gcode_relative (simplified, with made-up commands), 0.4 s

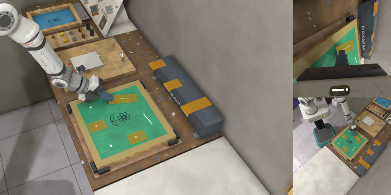R 570 367 46, 78 6 -63, 62 5 78, 0. Base. Camera 641 -498 990, 6 67 -74, 100 -6 3

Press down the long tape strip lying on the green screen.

G91 G1 X8.2 Y10.1 Z20.9 A0.3 B-1.0 C0.9 S32.0
